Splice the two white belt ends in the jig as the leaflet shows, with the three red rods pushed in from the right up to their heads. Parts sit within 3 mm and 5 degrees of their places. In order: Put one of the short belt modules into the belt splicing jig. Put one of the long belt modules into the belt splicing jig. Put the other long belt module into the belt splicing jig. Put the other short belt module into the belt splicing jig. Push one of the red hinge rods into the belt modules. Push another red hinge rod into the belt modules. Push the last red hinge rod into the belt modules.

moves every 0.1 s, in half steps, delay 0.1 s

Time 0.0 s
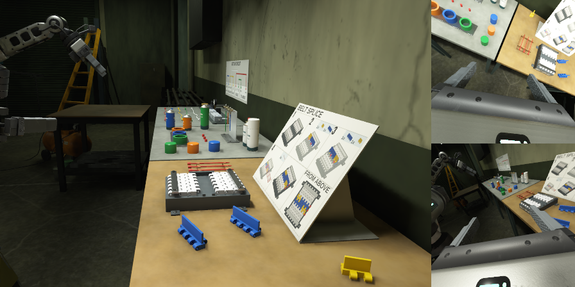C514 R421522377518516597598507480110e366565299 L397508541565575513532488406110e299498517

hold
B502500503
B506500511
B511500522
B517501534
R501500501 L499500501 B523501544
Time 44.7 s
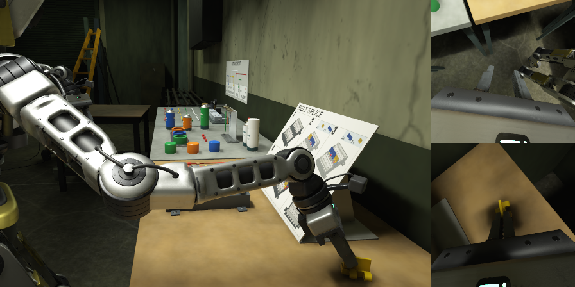C514 R568588378554583487476500403004e469546363 L382558532543589484465500406041e287501531

R490436507500478500500
R479436513500468500500
R465450516500464500500
R455470521500462500500
R444482526500462500500e464486448
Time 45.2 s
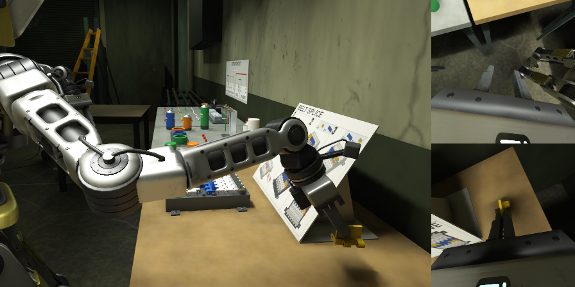C514 R562573381556583501502500400004e466540353 L382558532543589484465500406041e287501531

R435488529501462501500e460492453
R428490531501462501500e458502460
R426490531500464500500
R424492533500464500500
R427492532500462503500
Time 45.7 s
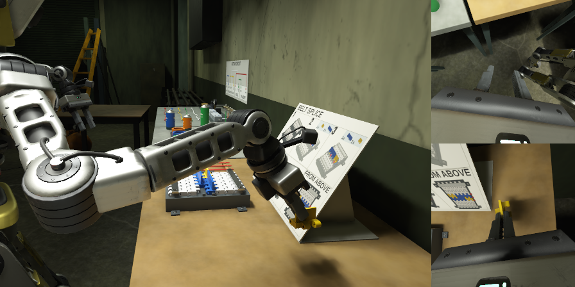C514 R543569389553583521537500407004e455539341 L382558532543589484465500406041e287501532

R430492535500462503500
R433492541500464500500
R436492546500464500500
R440492548501462501500
R443492551501462501500
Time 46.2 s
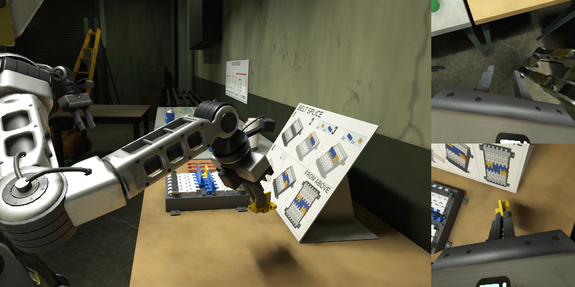C514 R524567400542583537567499426004e447544338 L382558532543589484465500406041e287501532

R446490556500464500500
R447492560500464500500
R453490563500462500500
R457490567501462501500
R460490570501462501500
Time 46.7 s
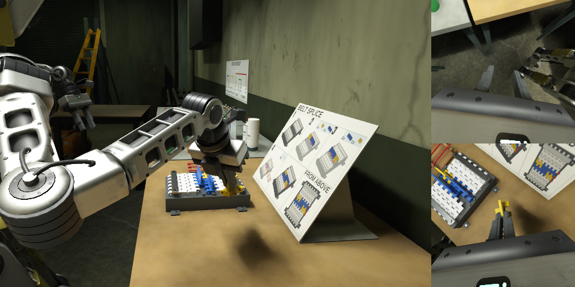C514 R509564418524583550590500457004e451541339 L382558532543589484465500406041e287501532

R460490573500462500500
R463490573500462500500
R464492569501464501500
R467494563501464501500e540492536
R470498557500464500500
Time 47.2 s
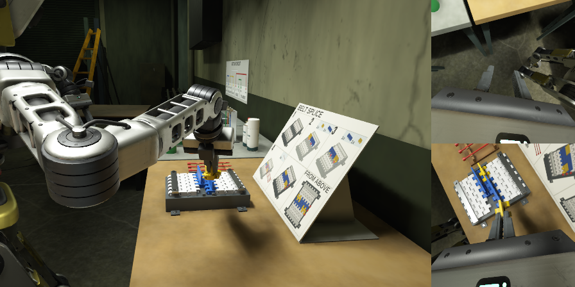C514 R499562437504583555600500492004e463531344 L382558532543589484465500406041e287501532

R473504554501466499500
R479522539501472499500
R486540520500478500500
R493542507501486501500
R499534501
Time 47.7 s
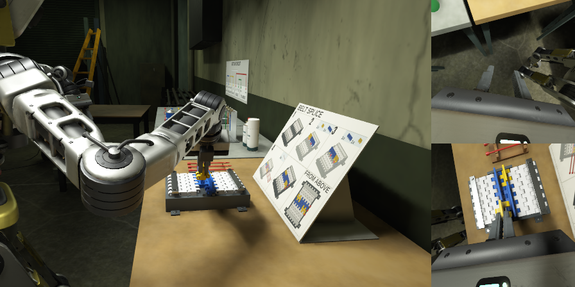C514 R494568446492583555599500515004e466539353 L382558532543589484465500406041e287501532

R500522500500500500500
R501512499
R501508499
R500506500
hold
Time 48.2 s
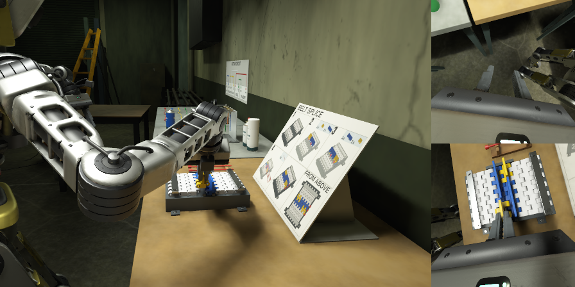C514 R494572445491583555599500516004e465541353 L382558532543589484465500406041e287501531

hold
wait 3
R502500507
R500502511500498500500
R500510508
R500520503
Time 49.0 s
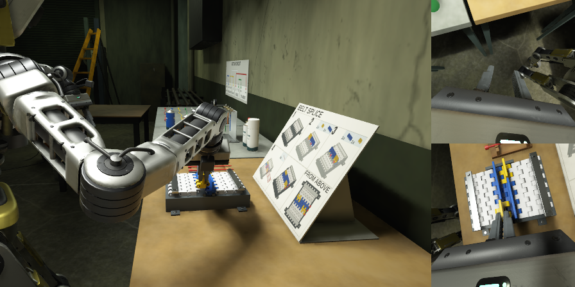C514 R494573447491583555599500516004e466542354 L382558532543589484465500406041e287501531

R500524500
R500522500
R500514500
hold
hold
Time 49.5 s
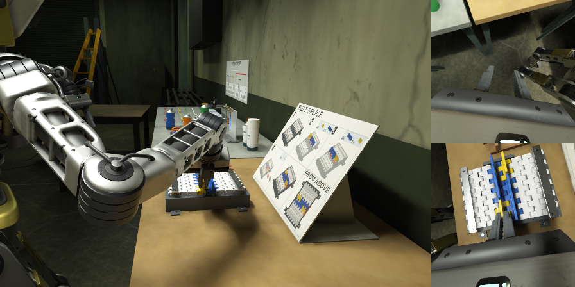C514 R494578447491583555599500517004e465544354 L382558532543589484465500406041e287501531

hold
R500500500500500500512
hold
hold
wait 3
R500472500
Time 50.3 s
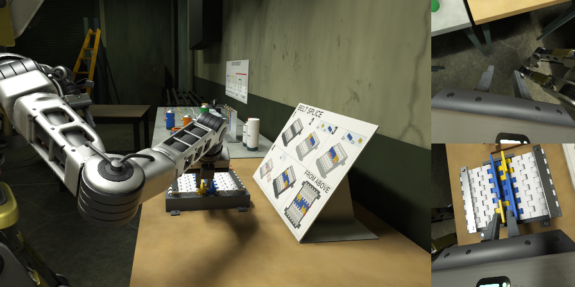C514 R494578447491583555599500517016e465544354 L382558532543589484465500406041e287501531

R500444500500502500500
R503432500499514499500
R501436504499528501503
R497450517499534501500
R492466531500536500500
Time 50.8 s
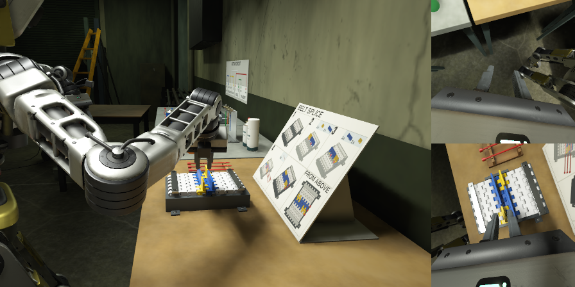C514 R494563448499583555600500502019e467539354 L382558532543589484465500406041e287501531

R488484541500536500500
R487498543500536500500
R484510548499538501500
R481514554499538501503
R480516558500536500500
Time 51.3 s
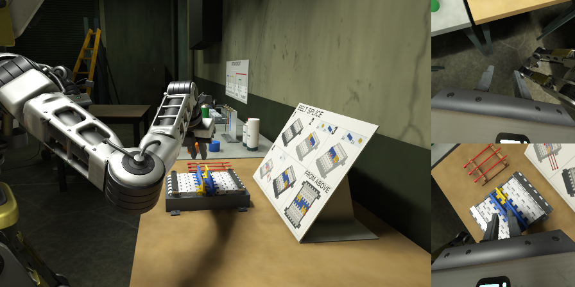C514 R490562460517584552595500468019e471544364 L382558532543589484465500406041e287501532

R477518558500536500504
R477518558500538500500
R478516557500538500500
R478516557500538500500
R478518557499538501503e499506585
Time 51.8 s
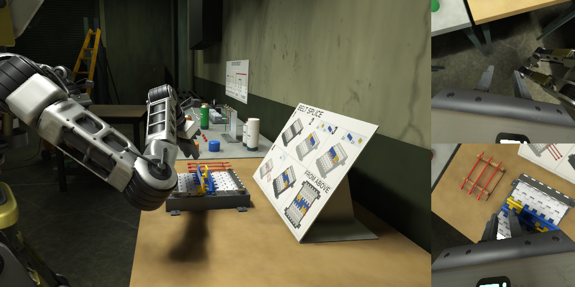C514 R484566476534584542578500438023e472553386 L382558532543589484465500406041e287501532

R477518558499536501500e506488581
R476518557500536500500e506480578
R476518554500536500500e501476579
R477518553500536500500e497472578
R480518550501536501500e494472575
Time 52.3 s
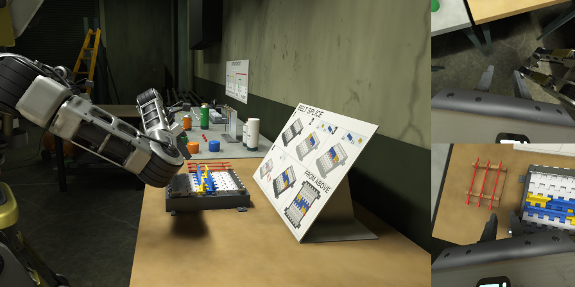C514 R478571491546584527552499414026e472551409 L382558532543589484465500406041e287501532

R482520544501536501503e490474568
R484528537499536501500e484478563
R484532534500534503500e480484556
R488532521501526501500e484492537
R494526509500516500500e490498519
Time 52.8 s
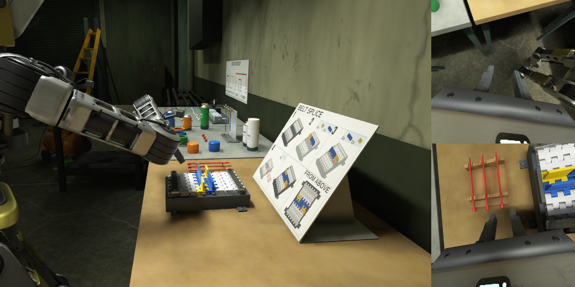C514 R473578502552585511521500402029e468544428 L382558532543589484465500406041e287501532

R499514501e496500507
R500504500500502500500
hold
hold
Re506490500
R499500501e513476501
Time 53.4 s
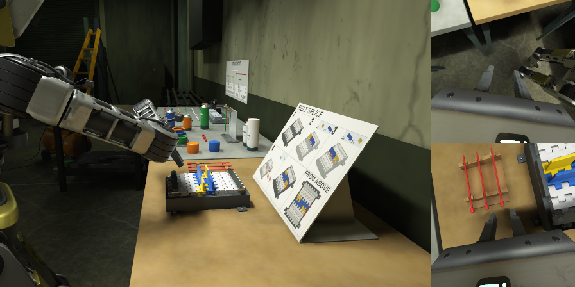C514 R473581503553585508516500401029e467544430 L382558532543589484465500406041e287502531

Re517464503
Re516464501
hold
R500500500
hold
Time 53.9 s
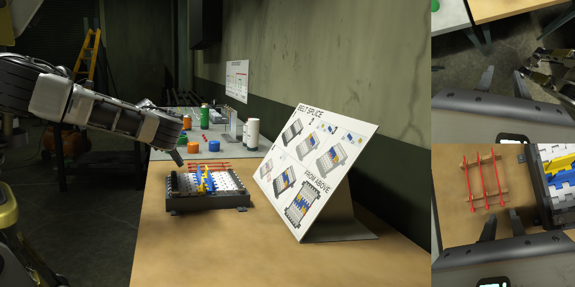C514 R473581503553585508516500401029e470537431 L382558532543589484465500406041e287501532

hold
R513516501501500501495e506492497
R523530502501500501491e508488497
R526534502e506494497
R520528502
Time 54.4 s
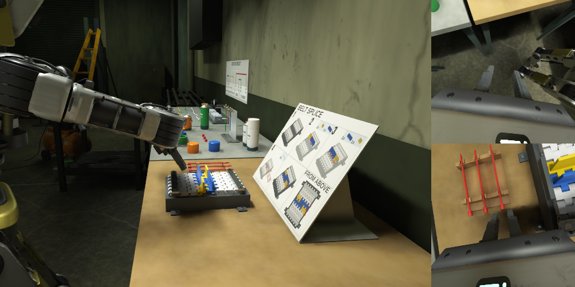C514 R476585503552585509516500401020e471536431 L382558532543589484465500406041e287501532

R513516501
hold
hold
R500500500500500500480
hold
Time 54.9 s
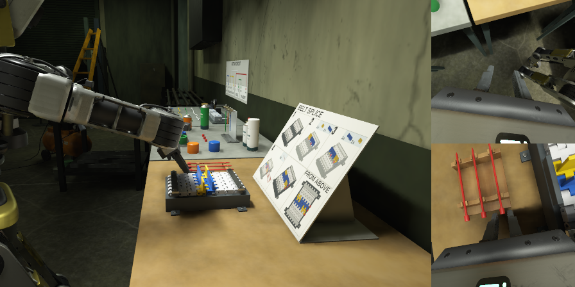C514 R478588504552585509516500401020e471536430 L382558532543589484465500406041e287501531

hold
hold
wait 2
R499472501500498500500
R499444499500492500500
R500428483500480500500
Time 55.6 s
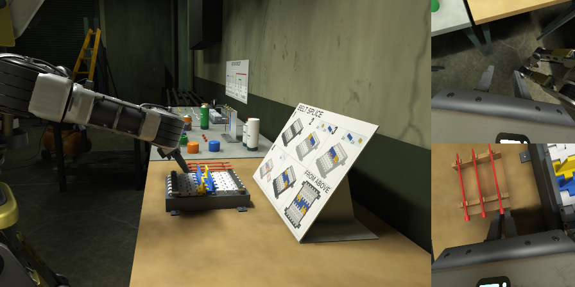C514 R478586504552585509516500401009e471535430 L382558532543589484465500406041e287501531

R499428463500470500500
R499448441500464500500
R499476424500464500500
R498492410500464500500
R498498398499464501500
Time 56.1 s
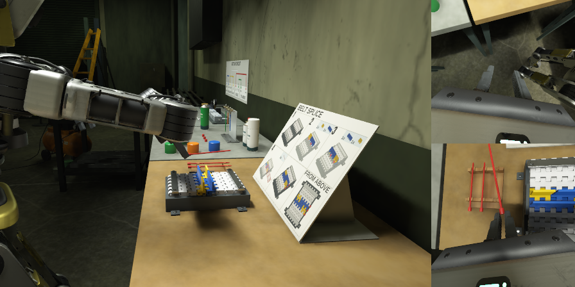C514 R478571492548585523543501410009e481528413 L382558532543589484465500406041e287501531

R498500393499464501500
R502500397500464500500
R519498405500464500500
R537498413500462500500
R545498413500464500500
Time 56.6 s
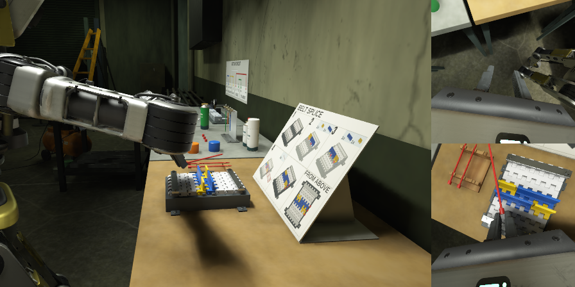C514 R479571464537585538571501429009e482524375 L382558532543589484465500406041e287501531

R542498407499464499500
R531498399499464499500
R521498395500466500500
R524498398500464500500
R535498403499464499500
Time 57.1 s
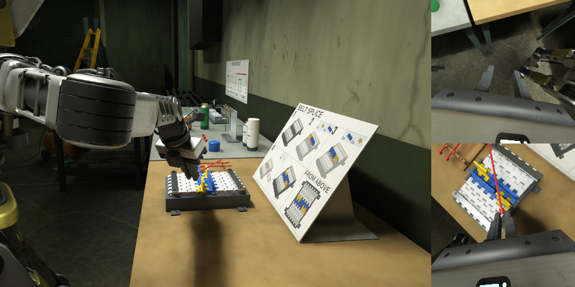C514 R489570435521585549592501460009e459510337 L382558532543589484465500406041e287501531

R548498410499464499500
R558498414499462499500e473498479
R561498417500462500500e487504493
R561500420500462500500e504506501
R554508427500462500500
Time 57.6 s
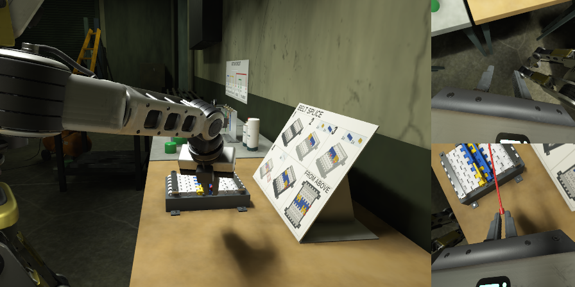C514 R502569413505585553599500490009e452507331 L382558532543589484465500406041e287501531

R544516440500466500500
R525542466499476499500
R510562493499484499500
R500560506499492499500
R497546509
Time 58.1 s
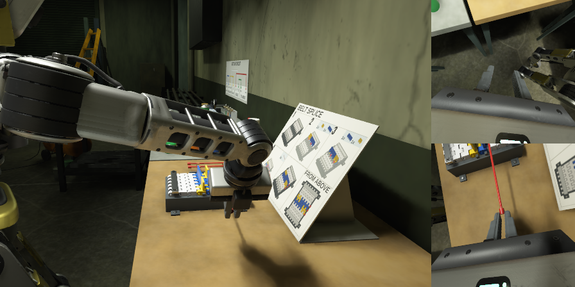C514 R511578400491585553599501516009e457510336 L382558532543589484465500406041e287501531

R497526506
hold
hold
hold
R500498508
R499496518500498500500
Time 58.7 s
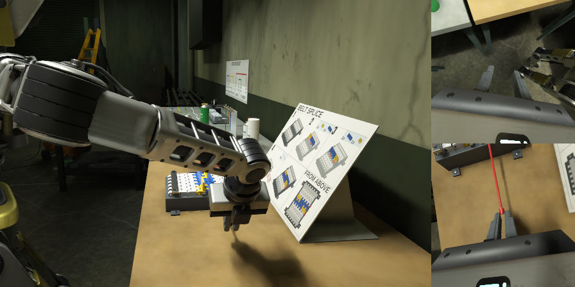C514 R511584402491585552599500517009e459511337 L382558532543589484465500406041e287501531

R498498523
R496498524
R495500531
R494500541
R491500555
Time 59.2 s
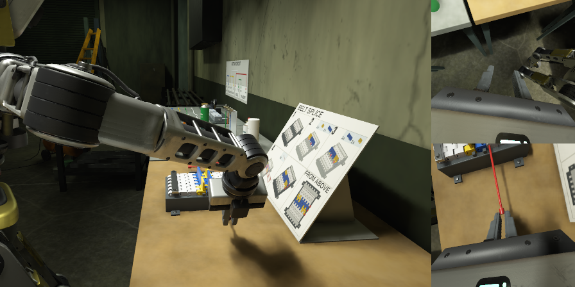C514 R510583408491585552598500518009e461512339 L382558532543589484465500406041e287501531

R490500565
R487500571
R487500571
R487500571
R490500568
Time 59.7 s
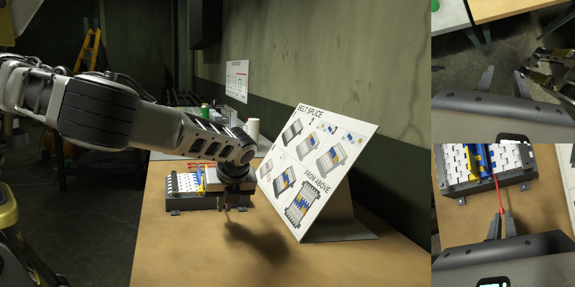C514 R507584425491585552598500518009e467515345 L382558532543589484465500406041e287501532

R491500558
R491498547
R494498533
R496500521
R497500511
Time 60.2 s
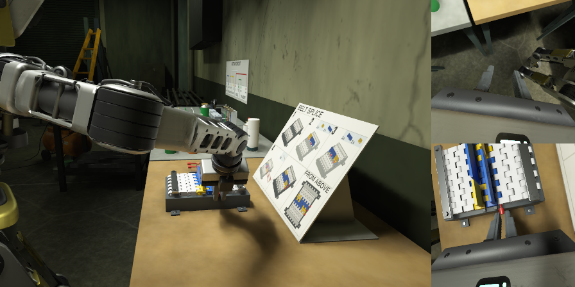C514 R505584440491585552598500518009e473517352 L382558532543589484465500406041e287501531

hold
hold
R500498503500500500510
R500498503500500500504
hold
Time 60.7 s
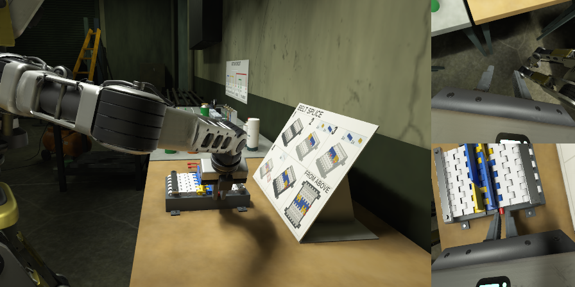C514 R505583441491585551599500517018e473518353 L382558532543589484465500406041e287501531

R500500503
hold
hold
R508480497503504500500
R514460491503510500500
R510448487500522500503
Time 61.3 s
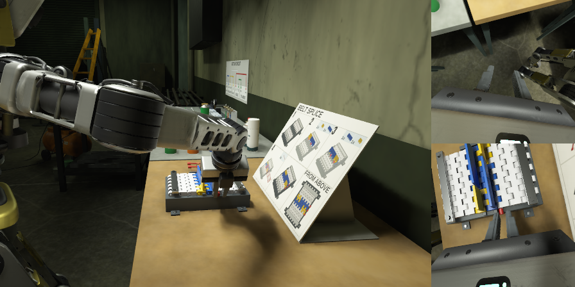C514 R506580441492585552599500515013e473517353 L382558532543589484465500406041e287501531

R500448494500530500500
R485450510500534500500
R468454525500536500500
R454456539500538500500
R449458548500538500503
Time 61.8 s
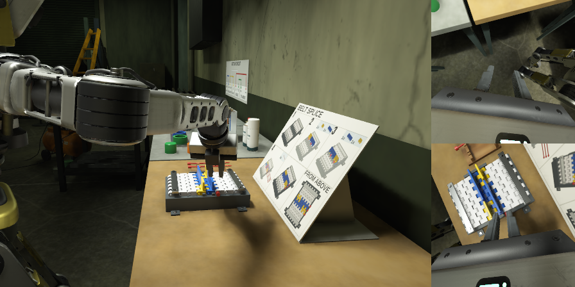C514 R501567443508585552599499486016e469514348 L382558532543589484465500406041e287501531

R447468560500536503500e529494539
R450478569500536503500e541494561
R460490570500538500500
R469498564500538500503
R474506564501536501500
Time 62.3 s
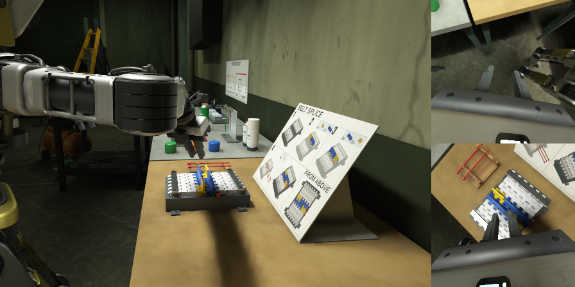C514 R489561460525585546588499453022e477513360 L382558532543589484465500406041e287501532

R476512566501536501500
R476516568500538500500
R477518573500538500503e518512617
R480524575501536501500e506514617
R480526578500536500500e497514619
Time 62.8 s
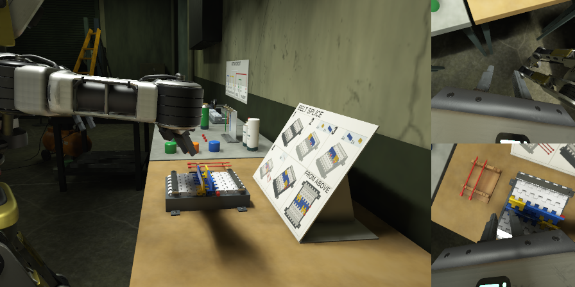C514 R482564479539585535567500426025e485516388 L382558532543589484465500406041e287501532

R479528580500536500500
R479526580500536500503
R479528574500536500500
R477532570500536500500
R477538567501534499500
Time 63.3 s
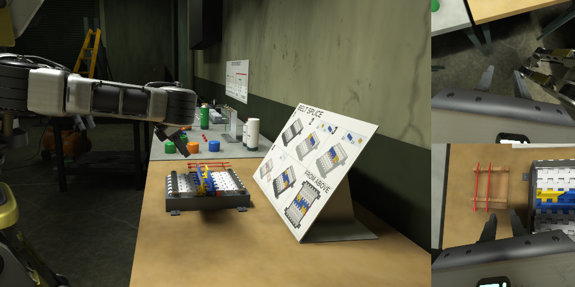C514 R477572500549585519538499407028e480521420 L382558532543589484465500406041e287501532

R479540563501530499500
R481534546500524500500
R486526529500516500503
R495514514
R499504504503502500500
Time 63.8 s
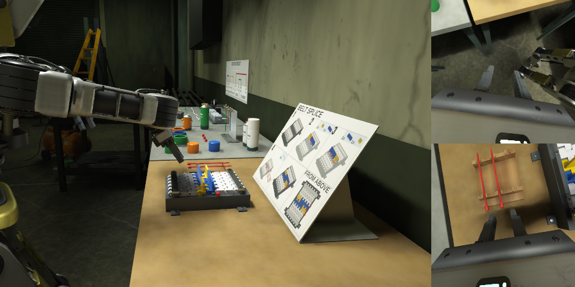C514 R472581513552585507516499401031e467527440 L382558532543589484465500406041e287501532

hold
hold
hold
R510516501499500501493
R520530502499500501489
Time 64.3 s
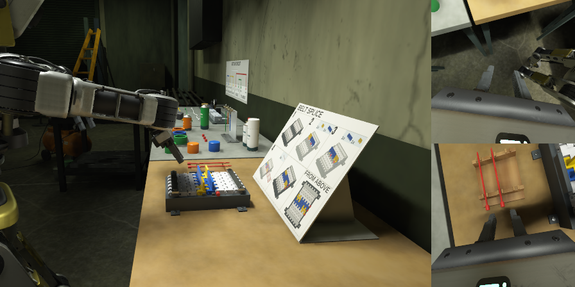C514 R472581513552585508515500401030e467527441 L382558532543589484465500406041e287501531

R523534502
R520528502
R510518501
hold
R500500500
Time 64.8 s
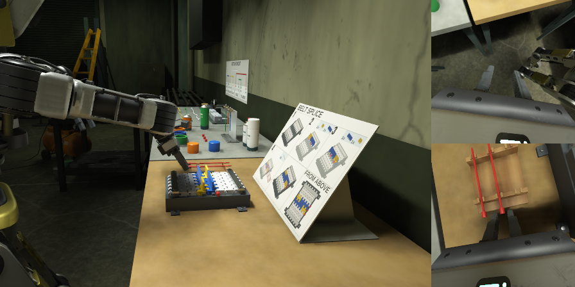C514 R476588513552585508515500401020e466530440 L382558532543589484465500406041e287501531

R500500500500500500480
hold
hold
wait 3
R500474500500496500500
R501446499500492500500
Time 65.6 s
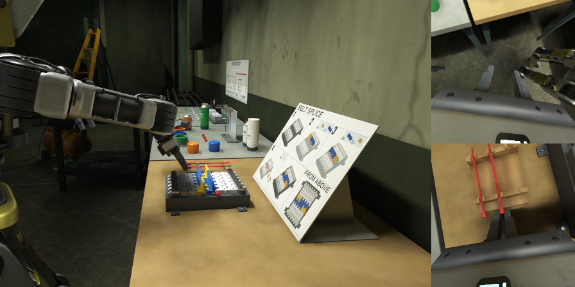C514 R476588513552585508515500401009e466530440 L382558532543589484465500406041e287501531

R504428487500484500500
R504426470500474500500
R506446448500466500500
R507474429500464500500
R508492414500466500500
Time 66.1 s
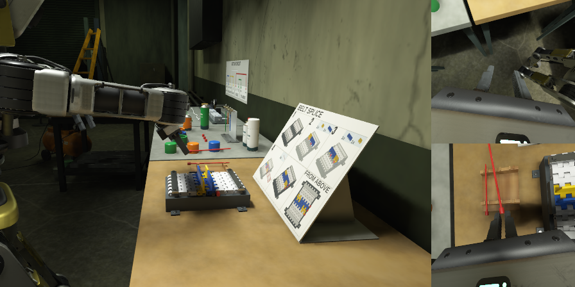C514 R477572507550585518534500406009e475522430 L382558532543589484465500406041e287501531

R510498404499468501500
R510500401499468501500e530488374
R510500401500466500500e517486370
R511498399500466500500e505484363
R514500399499466501500
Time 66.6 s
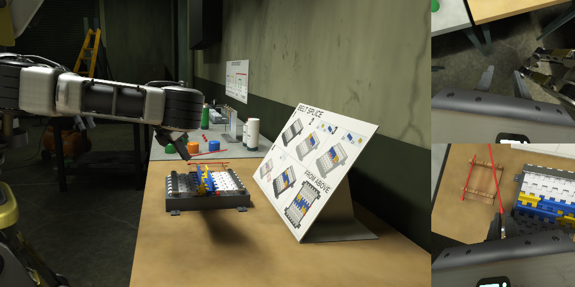C514 R480570479540585535565500424009e485519389 L382558532543589484465500406041e287501531

R518498401499468501500
R519498402500468500500
R522498402500466500500
R526500401499466499500
R531498402499466499500
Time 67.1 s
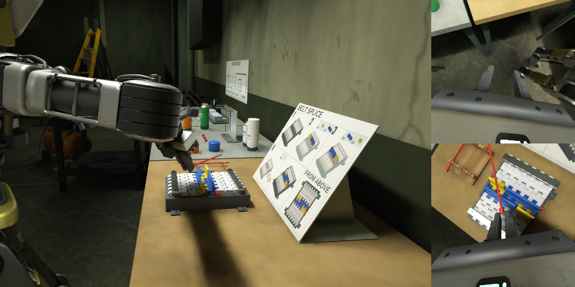C514 R484570454529585544584500445009e476515358 L382558532543589484465500406041e287501531

R532498403500466500500
R535498406500466500500
R538498406499466499500
R539498405499466499500
R538498406499466501500e458498468
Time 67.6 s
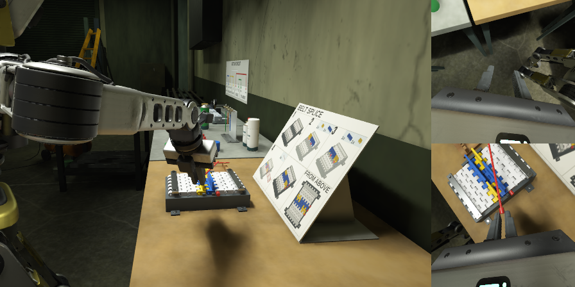C514 R493569428514585551597500474009e457510335 L382558532543589484465500406041e287501531

R538500409500464500500e473504479
R537502413500464500500e484504490
R532510420499466499500
R524524434499470499500
R514544466499478499500
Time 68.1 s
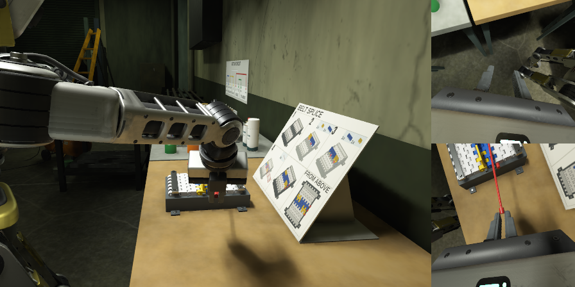C514 R504570403497585553600500505009e450510330 L382558532543589484465500406041e287502531

R503560494499486499500
R499556507
R499542510500498500500
R497522506
hold
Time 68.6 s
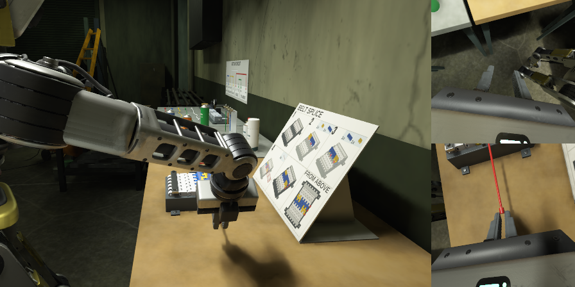C514 R505583400491585552598500517009e455511333 L382558532543589484465500406041e287502531

R500500500
hold
hold
hold
R497500509
R496500518
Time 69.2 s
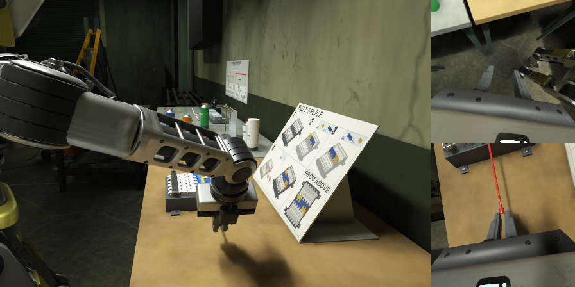C514 R505584400491585552598500517009e455511333 L382558532543589484465500406041e287502531

R498500523
R498500526
R494500533
R492500543
R491500555
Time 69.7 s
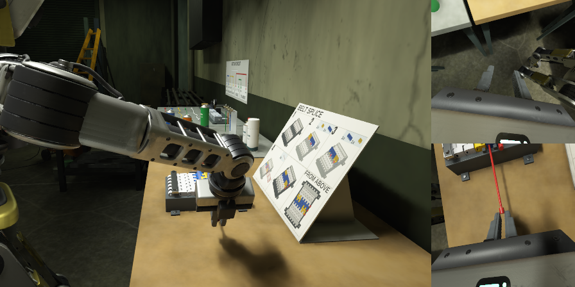C514 R504584407491585552599500517009e457511335 L382558532543589484465500406041e287502531

R490500565
R489500570
R487500571
R487500571
R489500570
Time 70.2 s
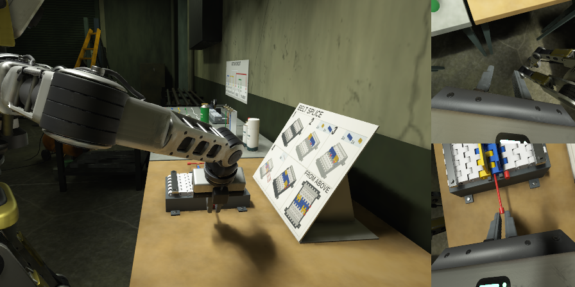C514 R501584424491585552598500517009e464513342 L382558532543589484465500406041e287502531

R491500558
R492500545e522498524
R494498533
R495500523
R497500511
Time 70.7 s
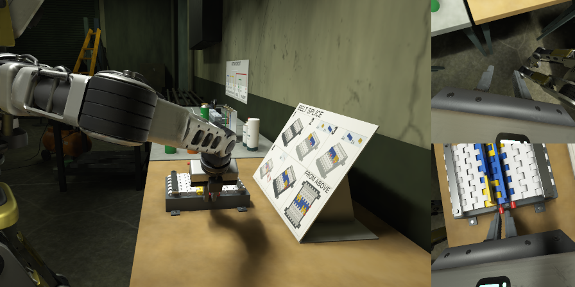C514 R498584439491585552599500517009e471514350 L382558532543589484465500406041e287501531

hold
hold
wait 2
R500500503501500501510
R500500503501500501504
hold
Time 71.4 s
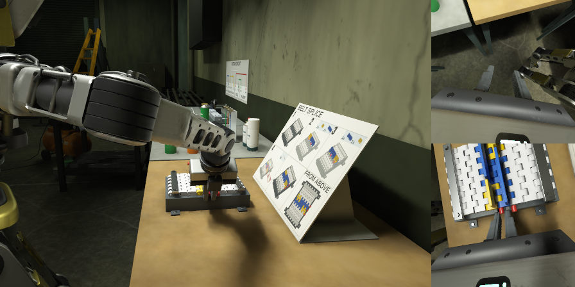C514 R498584440490585551599501517017e472514351 L382558532543589484465500406041e287501531

hold
hold
hold
R503478494501504499500
R505456489501510499503
R510444490500520500500
